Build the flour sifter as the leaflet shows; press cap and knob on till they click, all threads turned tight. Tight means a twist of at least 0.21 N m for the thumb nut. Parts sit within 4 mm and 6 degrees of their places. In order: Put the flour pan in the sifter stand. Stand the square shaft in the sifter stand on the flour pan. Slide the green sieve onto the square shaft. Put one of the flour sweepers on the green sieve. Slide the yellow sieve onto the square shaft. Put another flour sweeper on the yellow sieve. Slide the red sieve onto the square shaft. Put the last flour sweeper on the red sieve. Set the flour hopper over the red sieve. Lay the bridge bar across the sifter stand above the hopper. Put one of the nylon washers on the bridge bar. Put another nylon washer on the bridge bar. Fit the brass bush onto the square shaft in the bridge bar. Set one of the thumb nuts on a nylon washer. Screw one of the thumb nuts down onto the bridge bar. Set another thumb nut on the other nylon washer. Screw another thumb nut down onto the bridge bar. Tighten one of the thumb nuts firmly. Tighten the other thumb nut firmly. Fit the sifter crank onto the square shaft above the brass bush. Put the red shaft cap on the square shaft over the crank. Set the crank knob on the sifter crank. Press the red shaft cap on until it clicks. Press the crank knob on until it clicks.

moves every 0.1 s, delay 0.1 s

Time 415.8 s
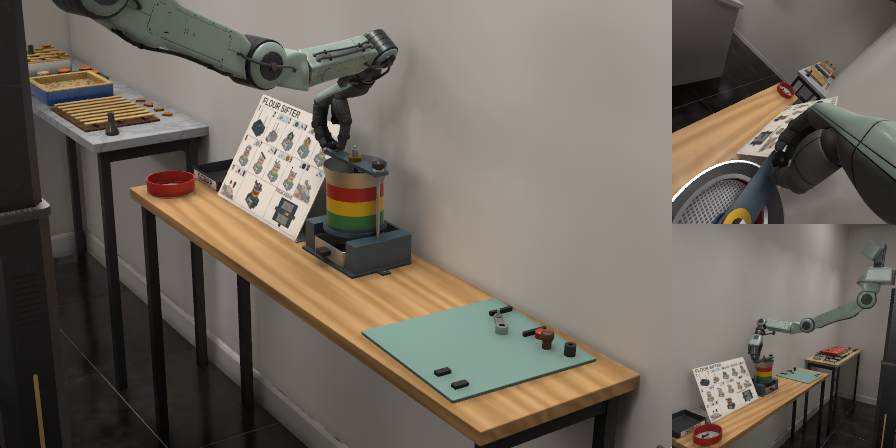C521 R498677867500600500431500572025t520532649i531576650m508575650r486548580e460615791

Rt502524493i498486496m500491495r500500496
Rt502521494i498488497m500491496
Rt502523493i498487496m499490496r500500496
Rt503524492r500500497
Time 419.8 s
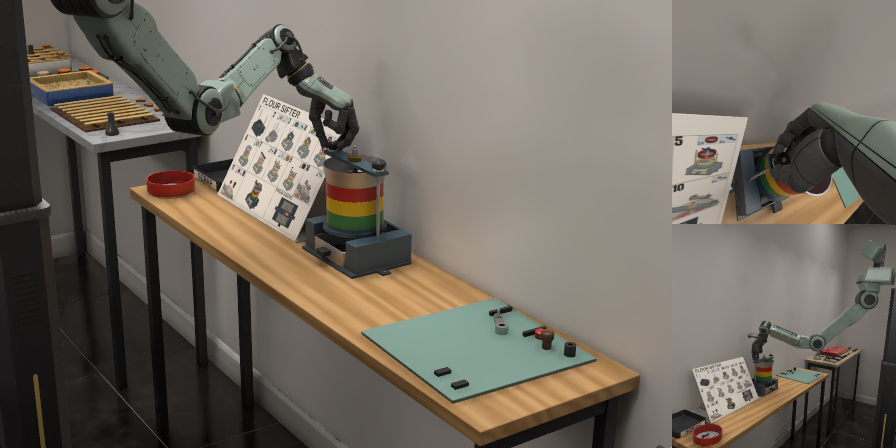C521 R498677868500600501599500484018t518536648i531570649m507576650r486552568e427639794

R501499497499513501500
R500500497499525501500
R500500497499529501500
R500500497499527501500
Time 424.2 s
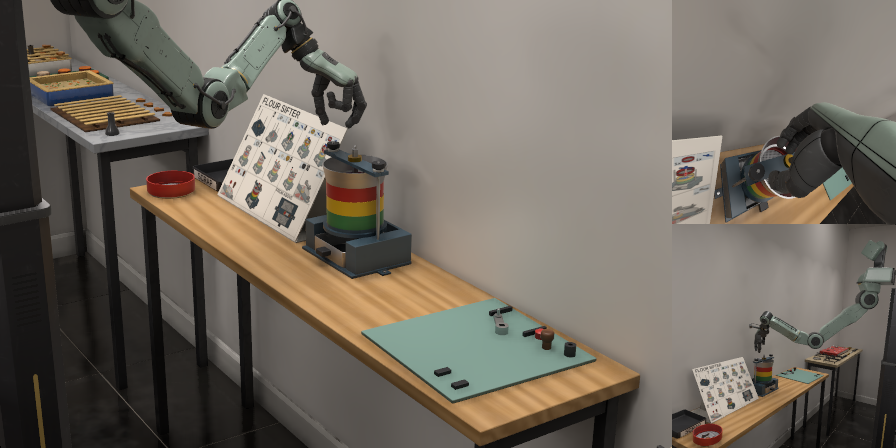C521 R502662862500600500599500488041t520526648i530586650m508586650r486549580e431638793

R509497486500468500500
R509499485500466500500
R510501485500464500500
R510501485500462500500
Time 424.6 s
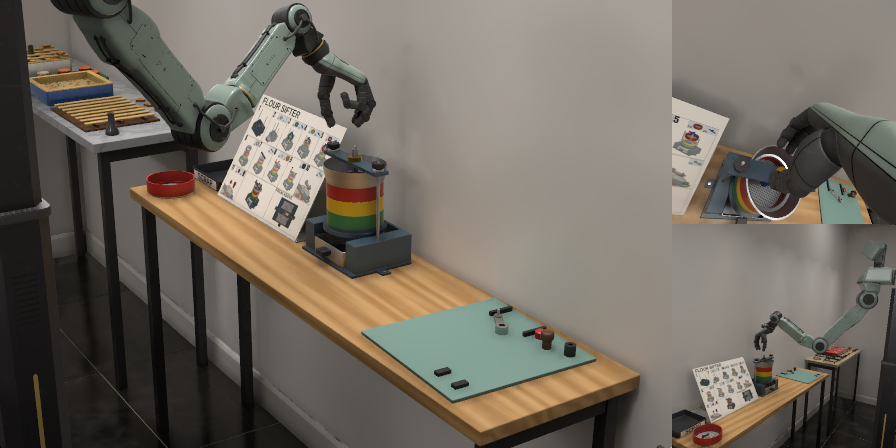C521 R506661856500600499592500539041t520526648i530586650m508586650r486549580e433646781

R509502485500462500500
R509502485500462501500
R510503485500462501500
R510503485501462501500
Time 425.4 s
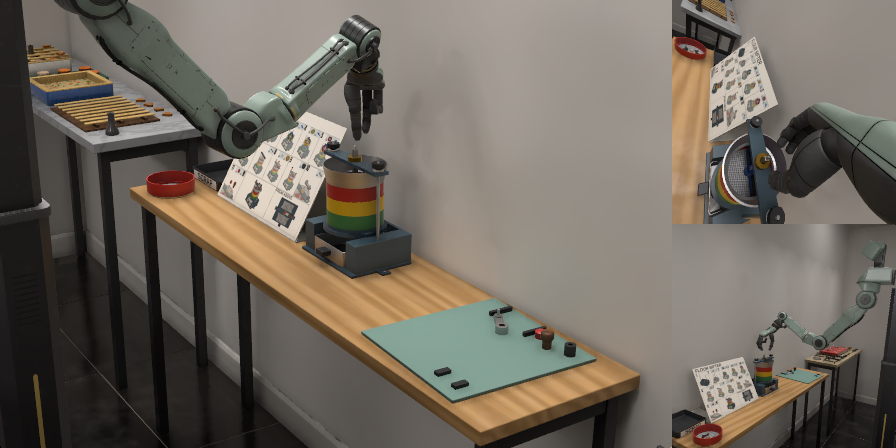C521 R514664842501600500501500600041t520526648i530586650m508586650r486549580e452641769

R510506484500463501500
R511506483499465501500
R511506483499468500500
R510505484500471500500
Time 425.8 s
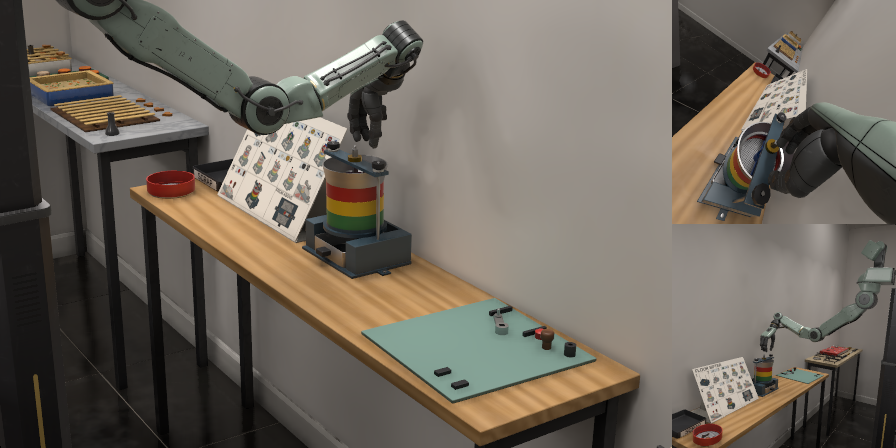C521 R518667835501600500450500587041t520526648i530586650m508586650r486549580e465628770

R511507482500478500500
R512508480500486500500
R509506485500493500500
R504502493
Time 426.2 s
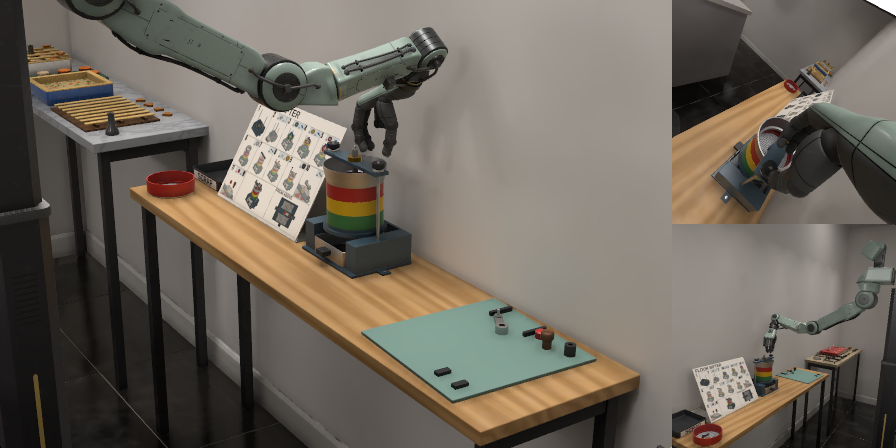C521 R523670828500600501431499572041t520526648i530586650m508586650r486549580e471619770

R501500499
hold
hold
hold
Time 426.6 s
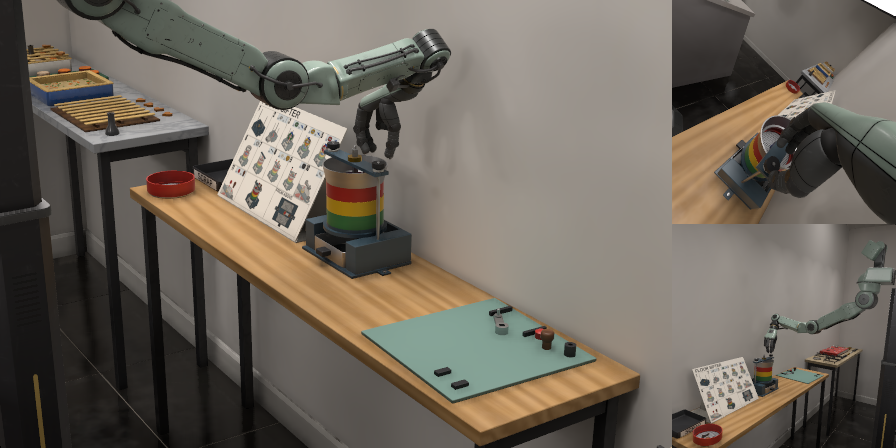C521 R523670828500600500431500572041t520526648i530586650m508586650r486549580e472619770

hold
R500508499
R500515500
R500517500
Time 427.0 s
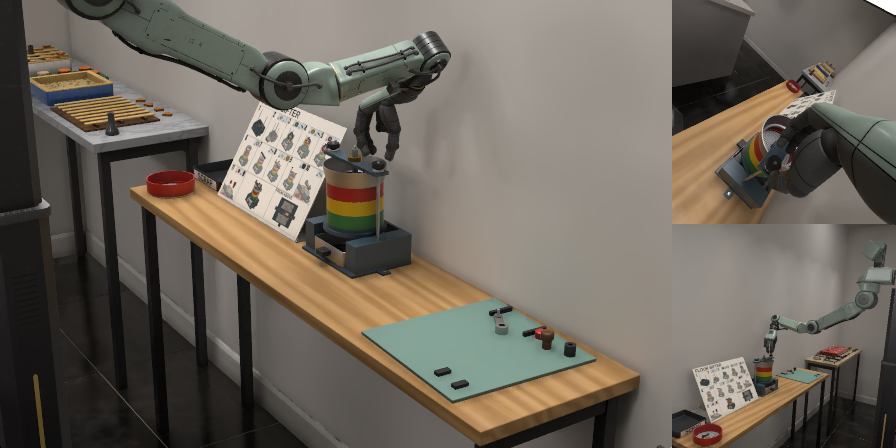C521 R523673827500600500431500572041t520526648i530586650m508586650r486549580e472619770

R500515500
R500509499
hold
hold
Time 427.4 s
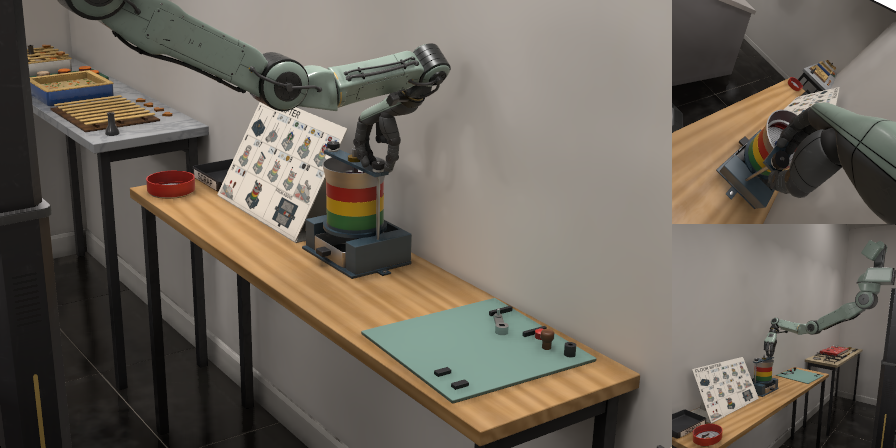C521 R523677827500600500431500572041t520526648i530586650m508586650r486549580e471619770

hold
Rt500501500i500498500m500498500
Rt500504500i500495500m500495500
R500500500m500495500
Rt500504500i500495500m500495500
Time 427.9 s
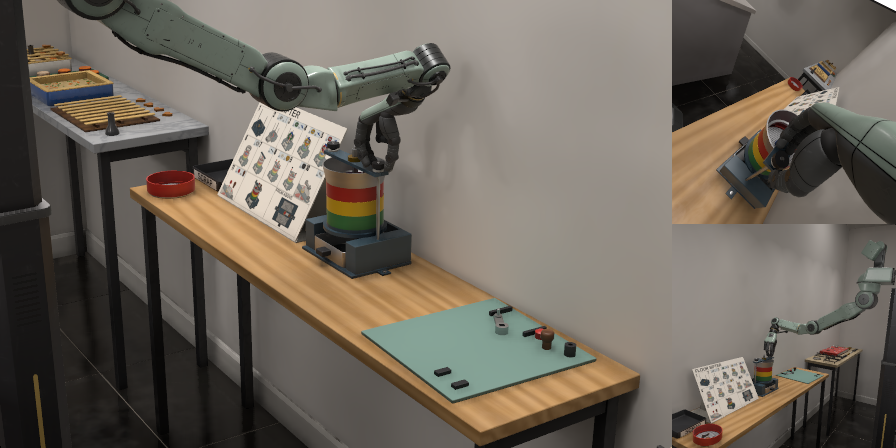C521 R523677827500600500431500572034t520529648i530582650m508582650r486549580e471620770

Rt500504500i500495500m500495500
Ri500495500m500495500
Rt500504500i500495500m500495500
Rt500504500i500494500m500498500
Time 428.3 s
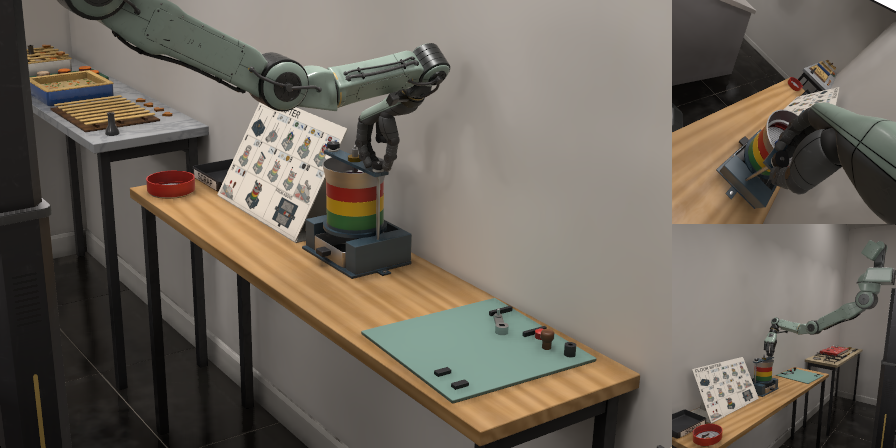C521 R523677827500600500431500572025t520533649i530577650m508576650r486549580e471620770

Rt500504500i500500499m500500499
Rt500505499i500496499m500496498
Rt501516495i499491497m500490496r500500497
Rt502523492i498486496m499486495r500500496
R500500500
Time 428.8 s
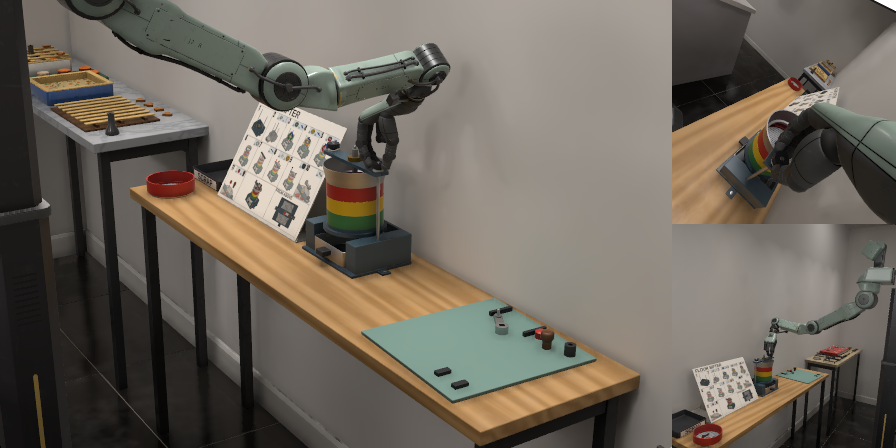C521 R523677827500600500431500572020t520536648i531574650m508575650r486549577e471620770

Rt502524492i498487496m499487495r500500497
Rt503525491i498486495m500487494r500500497
Rt503527490i497485495m500486494r500500497
Rt503528490m500485494r500501497
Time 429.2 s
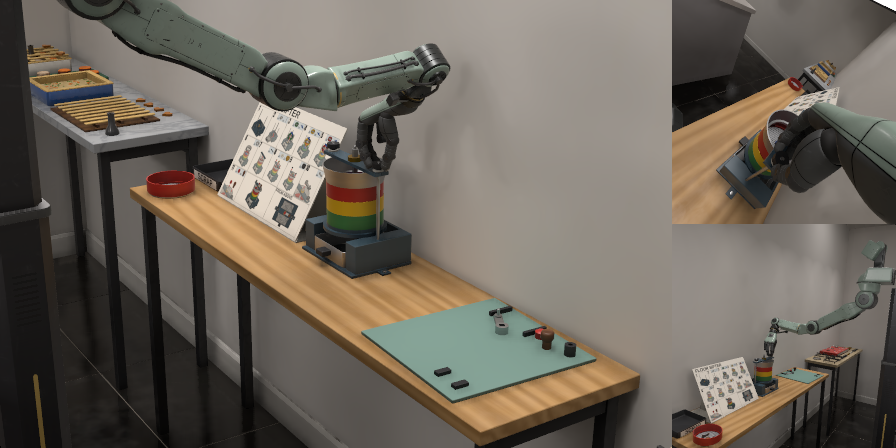C521 R523677827500600500431500572019t520536648i531574650m508574649r487549573e471619770

R500500500500501500500t503529490i497485495r500501497
R500500500499511500500t504530489i497483494m499484493r500501497
R500500500499521500500t504531488r500501497
R500500500500526500500r500501497
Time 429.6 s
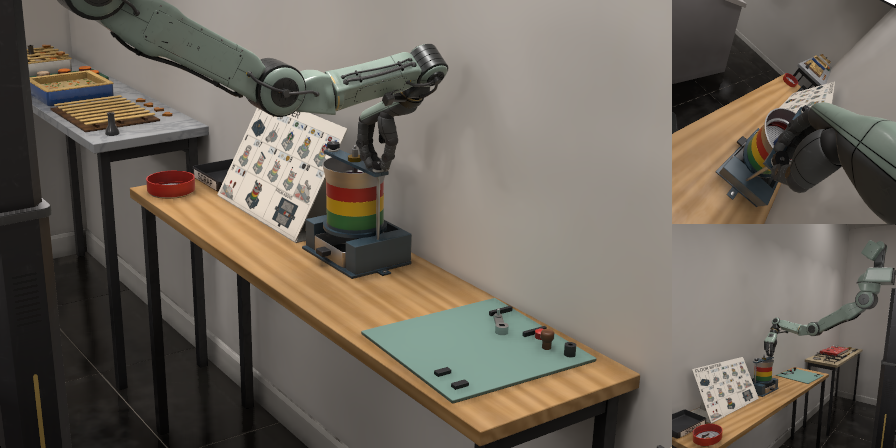C521 R523677827500600499443500582018t518536648i531573650m507574650r486550570e468626767

R501500500501528499500r500501498
R501500500501528499500t508531488r500501499
R501500500500528500500
R502500500500528500500
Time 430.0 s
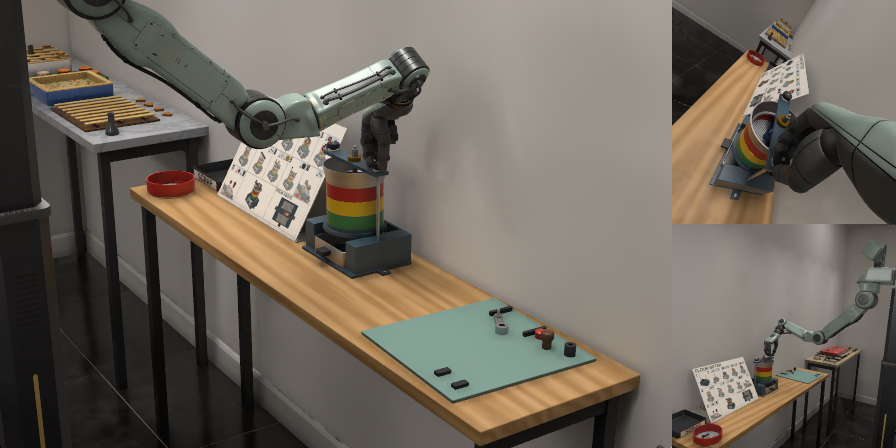C521 R523677827500600500481500598018t517537648i531573650m507574650r486551568e458639762

R502500500500528500500
R501500500500528500500
R501500500500528499500
R502500500500529499500t509532488
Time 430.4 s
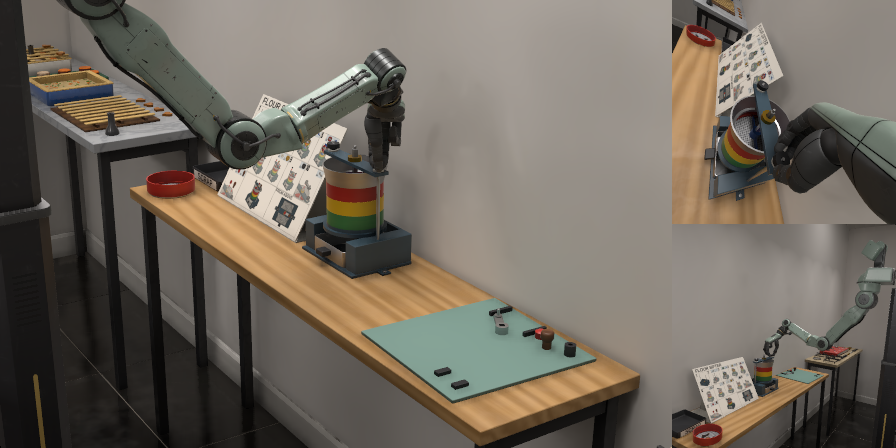C521 R523677827500600500522500598018t516536648i531573650m507574650r486551568e449647759

R502500500499529500500
R502499500499528500500
R502500499500528499500
R501500499500528499500t510532488
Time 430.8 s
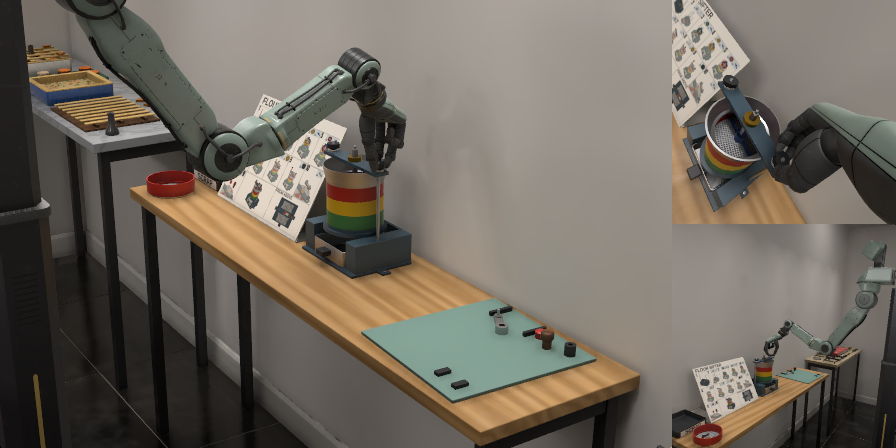C521 R523677828500600500560500580018t517536648i531573650m507574650r486551568e441652759

R501499499499528500500
R502500499499528500500
R501499499500528500500
R501499498500522500500t511532488i497484494
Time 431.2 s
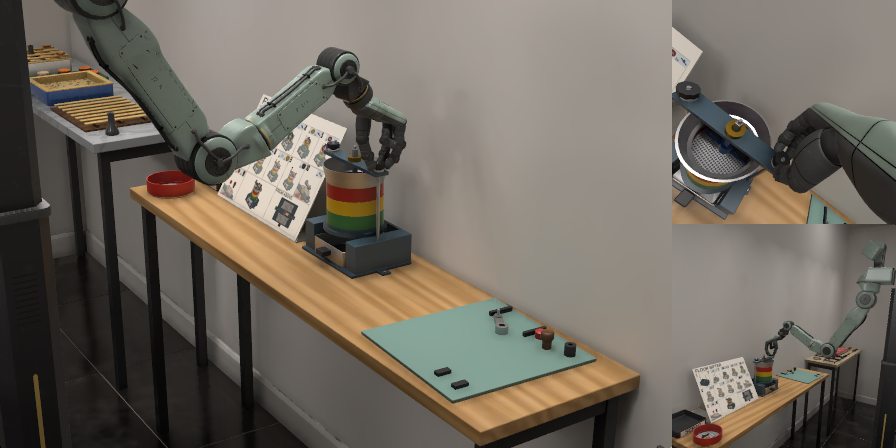C521 R523677828500600500587500549018t516536648i531573650m507574650r486551568e436654761

R501500498499514500500
R501499498499510500500
R501499498499510500500t513532488
R501499498499510500500
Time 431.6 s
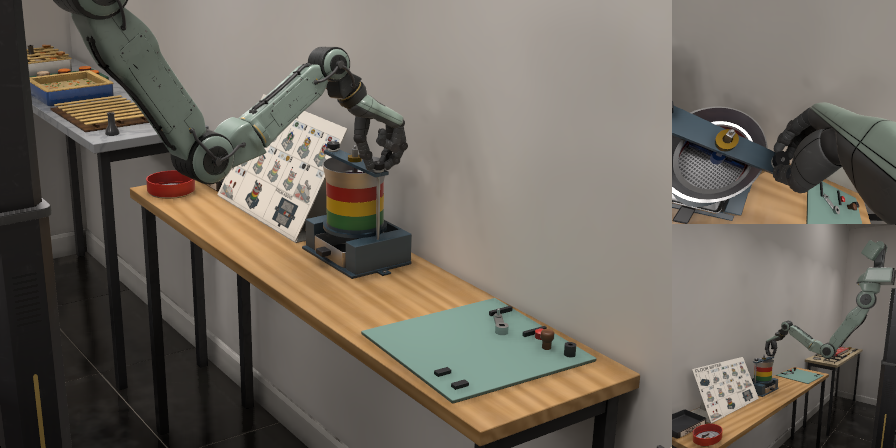C521 R523677828500600500594500533018t517536648i532573650m507574650r486551568e434654763

R501499499499510500500
R501499499500507500500
hold
Rt513533487i496483493
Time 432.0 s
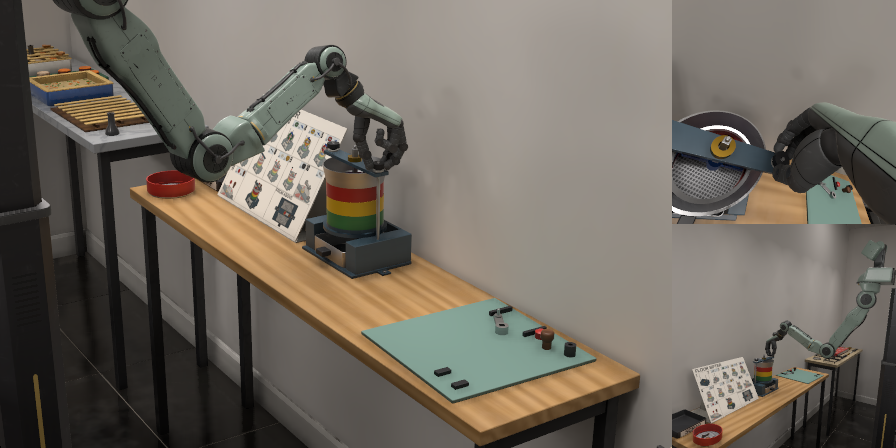C521 R523677828500600500597500525018t517536648i532573650m507574650r486551568e434654765

hold
R501499498499502500500
R501499498499511500500
R501499499500522501500
R501499499500528501500
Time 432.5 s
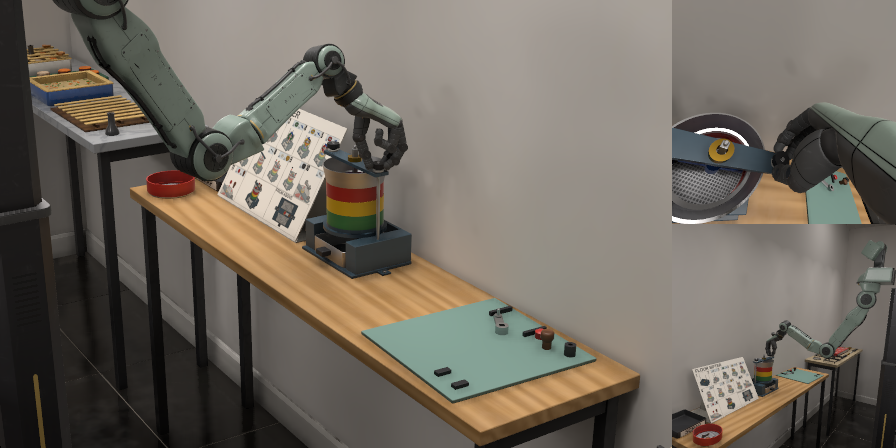C521 R523677828500600500600500509018t517536648i532572650m507574650r486551568e434653767

R500499499499527500500t514533487
R500499499499518500500
hold
hold
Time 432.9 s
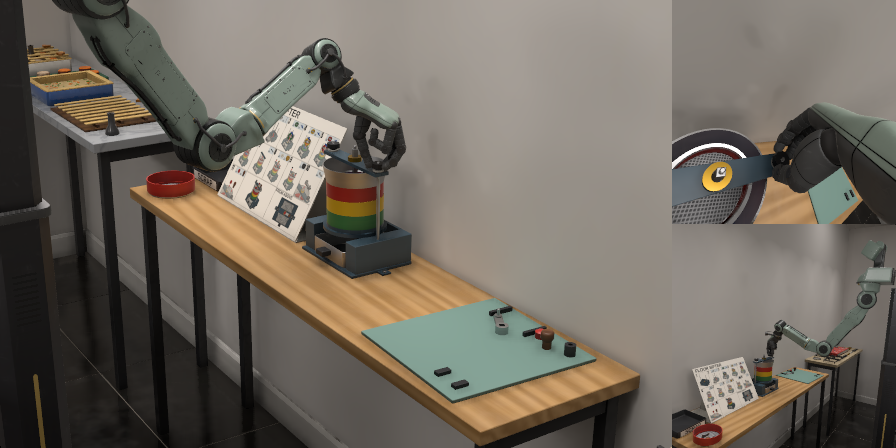C521 R523677828500600500599500484018t517536648i532572650m507574650r486551568e435650771

R500499498500513500500
R500499498500525500500
R500500499499529500500t515533487i495482493
R500499499499527501500
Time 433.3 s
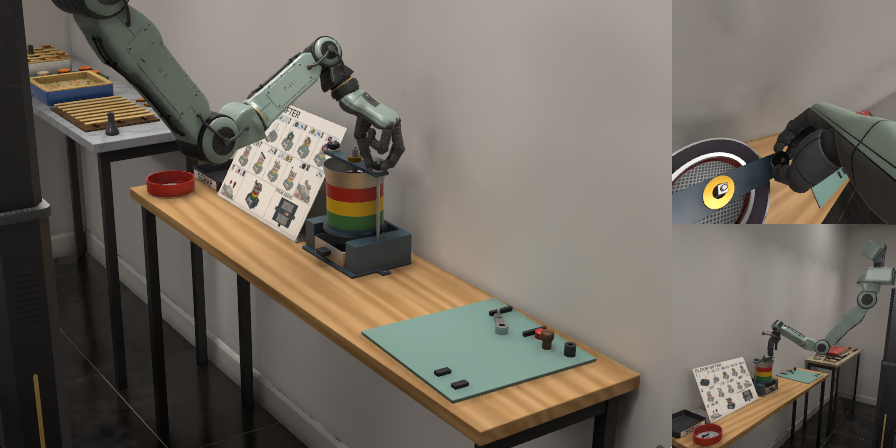C521 R523677828500600500590500457018t517536648i532573650m507574650r486551568e437646777

R500499498500517501500t517534487
R500499498500507500500
hold
hold
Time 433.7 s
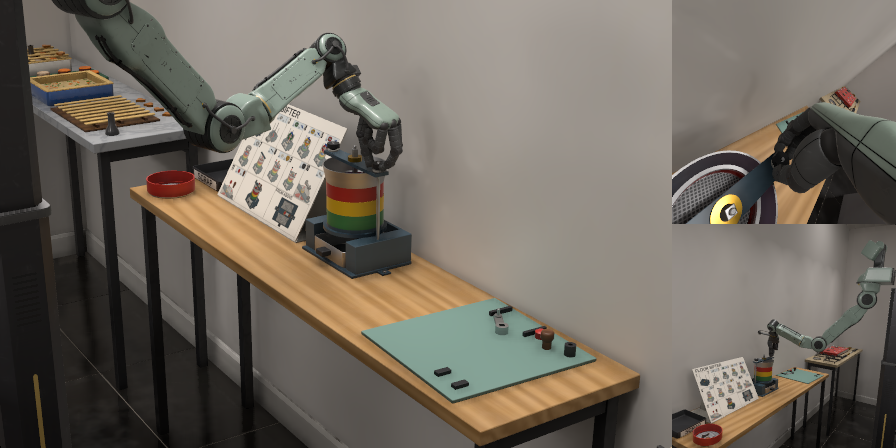C521 R523677828500600500583500445019t517536648i531573650m507574650r486551568e439644780

R500500499500513501500
R500500499500523501500t518534486
R500499500500517500500
hold
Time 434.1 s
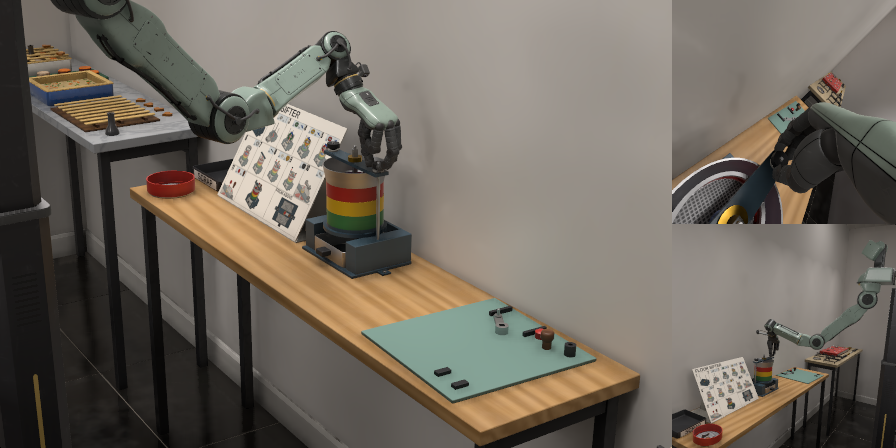C521 R523677827500600500571500429018t516536648i531573650m507572649r486551568e442639784

hold
R500500500500500500500t520535486m500488495
hold
hold
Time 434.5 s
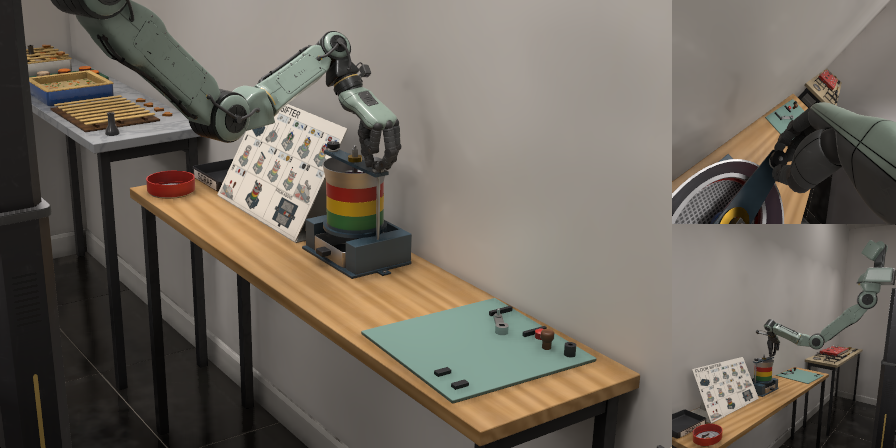C521 R523677827501600500571499429017t517536648i531574650m507570649r486551568e441640783

hold
R500500500500500500500i496479492m500490495
hold
hold
hold
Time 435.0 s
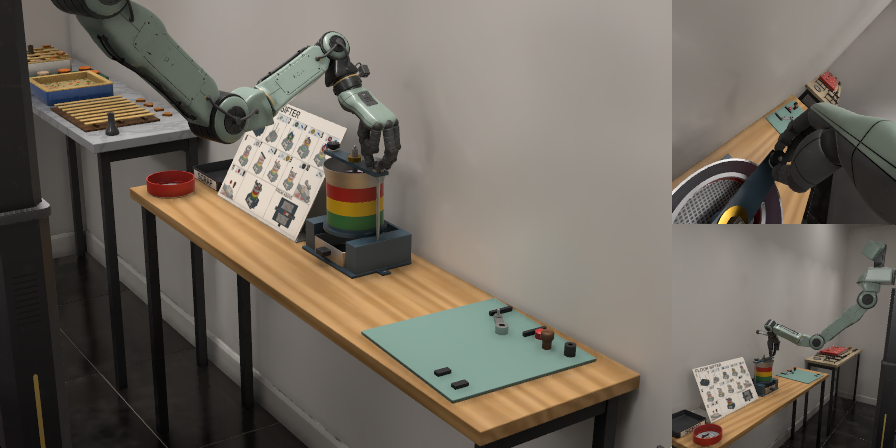C521 R523677827501600500571499430018t518536648i531574650m507570649r486551568e441640783

R500500500500500500500
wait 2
Rt518535485m500492496
hold
Rt511520494i498488496m500495498
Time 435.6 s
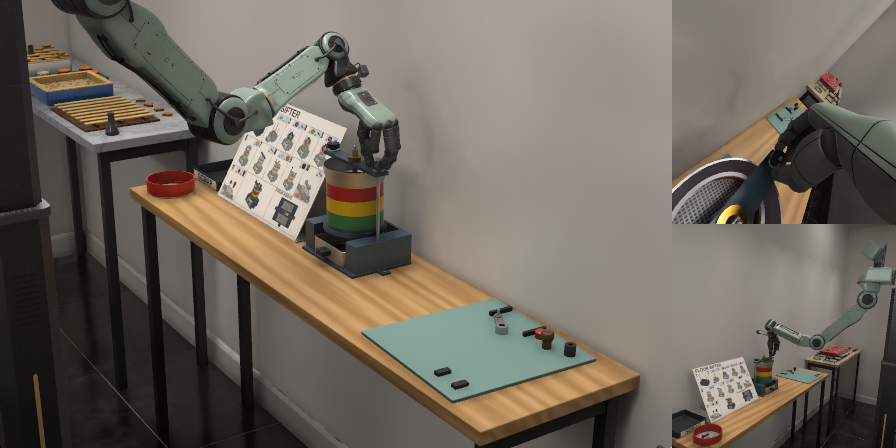C521 R522677827501600500572499431017t519536648i531575650m508570648r486551568e441640783

Rt501502500i500499500m500499500
Rt500499500i499500500m499500500
Ri499501500m500500499
Rt501500500m500501500
Rt502500500i500501500m500502500
